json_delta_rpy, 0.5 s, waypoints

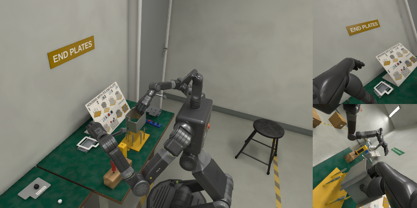R 390 -56 215, 28 34 -90, -11 94 32, 0, tips 15 37 124, 21 53 124, 4 52 125, -12 52 121, -28 57 109. L 466 342 309, 39 -49 -78, -78 27 -56, 96, tips 15 12 123, 21 -106 124, 4 -106 125, -13 -107 122, -28 -104 102. Base. Camera -143 1134 1138, 28 -79 -54, -92 -38 7

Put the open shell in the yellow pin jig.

{"right": {"position": {"x": -0.6, "y": -1.7, "z": -8.7}, "rotation": {"roll": 6.6, "pitch": 0.2, "yaw": 4.5}, "thumb": {"thumb_x": -0.8, "thumb_y": 15.2, "thumb_z": -5.2}, "index": {"index_x": -0.3, "index_y": -5.2, "index_z": -2.0}, "middle": {"middle_x": -0.5, "middle_y": -2.3, "middle_z": -1.5}, "ring": {"ring_x": 0.5, "ring_y": -3.2, "ring_z": -1.5}, "little": {"little_x": 0.4, "little_y": -1.0, "little_z": -0.3}}, "left": {"position": {"x": -0.2, "y": 0.0, "z": 0.1}, "index": {"index_x": 0.0, "index_y": 0.1, "index_z": 0.0}, "middle": {"middle_x": 0.0, "middle_y": 0.1, "middle_z": 0.0}}, "base": {"forward": 0.0, "left": -0.1, "turn_left": 0.0}}
